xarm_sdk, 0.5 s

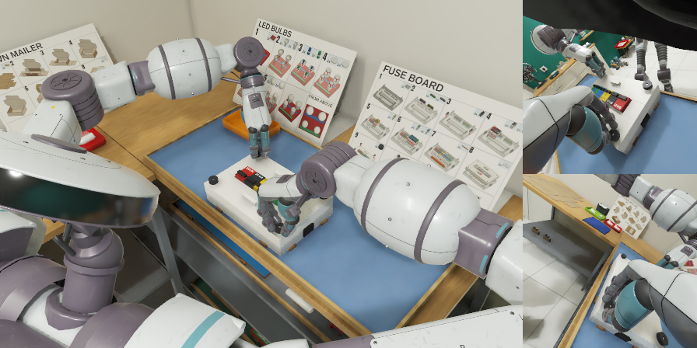R 552 -90 95, 0 1 -100, 33 95 1, 13, tips 22 41 152, 34 71 155, 9 77 154. L 780 86 101, 1 -1 -100, 72 69 1, 0, tips 10 -54 148, 34 -70 155, 8 -69 154. Camera -44 -398 824, 66 38 -65, 46 -89 -6
right.set_servo_cartesian([551.9, -90.5, 94.7, 179.6, -0.2, 160.9])
right.set_gripper_position(94)
right.move_thumb(21.7, 40.8, 152.4)
right.move_index(34.2, 71.5, 154.6)
right.move_middle(8.7, 77.1, 154.1)
left.set_servo_cartesian([779.7, 86.0, 100.9, 179.6, 0.7, 133.8])
left.set_gripper_position(0)
left.move_thumb(10.1, -53.9, 148.3)
left.move_index(34.3, -70.4, 155.0)
left.move_middle(8.1, -68.9, 153.7)

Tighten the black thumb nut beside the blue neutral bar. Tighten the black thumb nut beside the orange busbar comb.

right.set_servo_cartesian([554.6, -89.6, 97.1, 180.0, 0.4, 190.8])
right.set_gripper_position(143)
right.move_thumb(22.2, 36.7, 151.7)
right.move_index(33.6, 75.6, 153.9)
right.move_middle(8.8, 81.5, 153.3)
left.set_servo_cartesian([781.3, 91.7, 96.4, 179.1, 0.1, 134.0])
left.set_gripper_position(20)
left.move_thumb(10.0, -49.1, 148.5)
left.move_index(33.7, -74.7, 154.0)
left.move_middle(8.4, -72.9, 152.9)
